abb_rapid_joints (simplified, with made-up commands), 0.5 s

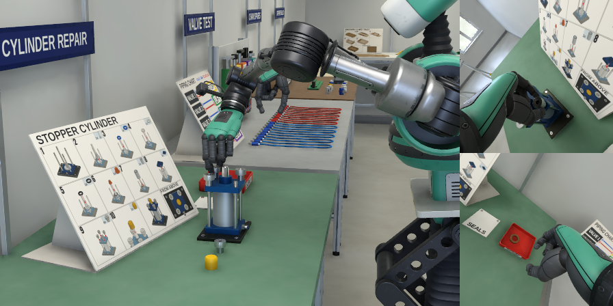R joints 47 74 -18 128 69 -89 42, 444 -291 231, 0 0 -100, 100 -1 0, 22, tips 15 22 124, 15 73 126, 7 44 74, -10 40 66, -21 39 59. L joints 118 10 -116 83 92 -100 139, 521 69 145, 0 0 -100, -28 -96 0, 11, tips 16 -29 125, 15 -65 125, 6 -44 74, -10 -41 66, -21 -40 59. Torso joints 268. Base. Camera 178 1563 525, 20 -96 -22, -98 -20 0
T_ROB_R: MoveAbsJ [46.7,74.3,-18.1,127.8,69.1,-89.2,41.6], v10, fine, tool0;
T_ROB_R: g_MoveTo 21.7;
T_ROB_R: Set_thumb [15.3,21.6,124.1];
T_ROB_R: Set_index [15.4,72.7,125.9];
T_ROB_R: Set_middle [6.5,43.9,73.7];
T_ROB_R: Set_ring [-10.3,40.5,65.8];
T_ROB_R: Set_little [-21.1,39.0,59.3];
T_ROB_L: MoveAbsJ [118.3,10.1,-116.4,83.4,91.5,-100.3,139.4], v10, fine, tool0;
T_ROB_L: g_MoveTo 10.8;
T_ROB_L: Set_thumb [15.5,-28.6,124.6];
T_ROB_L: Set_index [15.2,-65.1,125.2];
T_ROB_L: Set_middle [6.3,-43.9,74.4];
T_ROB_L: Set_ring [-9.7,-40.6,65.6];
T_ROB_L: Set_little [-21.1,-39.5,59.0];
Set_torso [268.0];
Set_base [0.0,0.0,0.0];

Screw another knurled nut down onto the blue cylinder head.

T_ROB_R: MoveAbsJ [46.6,74.3,-18.2,127.8,69.0,-89.1,41.7], v10, fine, tool0;
T_ROB_R: Set_thumb [15.1,21.1,124.1];
T_ROB_R: Set_index [15.4,71.8,125.9];
T_ROB_R: Set_middle [6.5,44.0,73.6];
T_ROB_R: Set_ring [-10.4,40.6,65.0];
T_ROB_R: Set_little [-21.1,39.7,58.5];
T_ROB_L: MoveAbsJ [123.8,32.5,-118.7,109.8,69.5,-65.3,88.8], v300, fine, tool0;
T_ROB_L: g_MoveTo 0.0;
T_ROB_L: Set_thumb [16.5,-46.1,119.1];
T_ROB_L: Set_index [18.2,-49.3,120.0];
T_ROB_L: Set_middle [6.4,-44.0,69.3];
T_ROB_L: Set_ring [-9.7,-40.6,60.8];
T_ROB_L: Set_little [-20.3,-40.6,54.5];
